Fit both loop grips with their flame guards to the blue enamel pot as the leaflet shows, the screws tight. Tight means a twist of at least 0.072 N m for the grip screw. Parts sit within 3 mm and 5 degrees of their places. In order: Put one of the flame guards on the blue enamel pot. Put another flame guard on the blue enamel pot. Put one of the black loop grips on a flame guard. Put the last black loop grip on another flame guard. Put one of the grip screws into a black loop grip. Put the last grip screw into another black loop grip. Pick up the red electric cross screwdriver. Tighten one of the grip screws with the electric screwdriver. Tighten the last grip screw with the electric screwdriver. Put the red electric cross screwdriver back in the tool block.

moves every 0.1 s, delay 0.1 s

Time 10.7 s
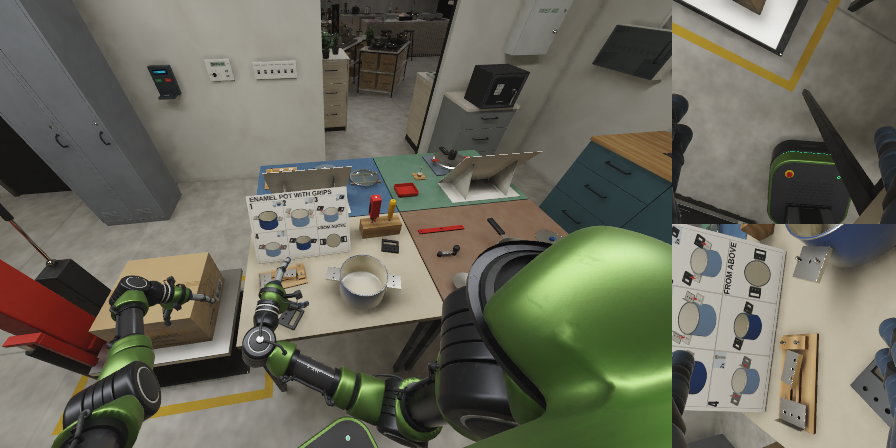C545 R468670353531562572529566431126t500425646i512574647m488574647e536660271 L370710351495600509587500549126t500575645i512426647m488426647e407630270

R451513492476505515500
R453508490477504514500
R455504488478504513500
R457500487480503511500
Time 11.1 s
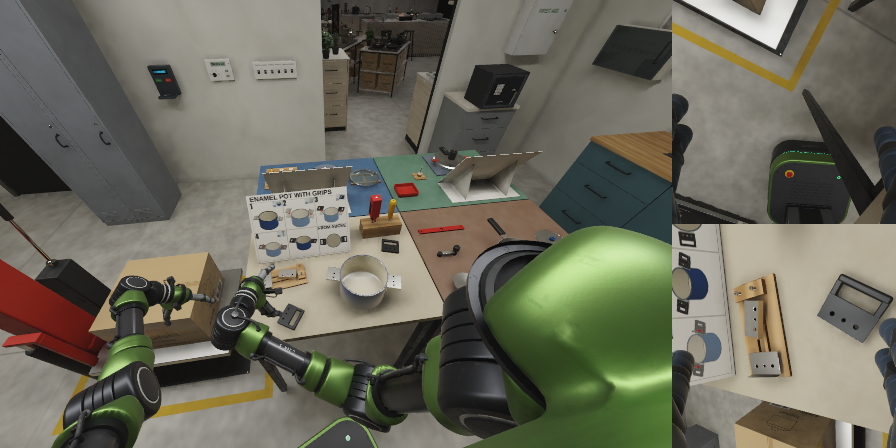C545 R450676351522585549514547413126t500425646i512574647m488574647e519657277 L370710351495600509587500549126t500575645i512426647m488426647e407630270

R460497486481503510500
R463494486482502509500
R467492486484501508500
R470490487485501507500
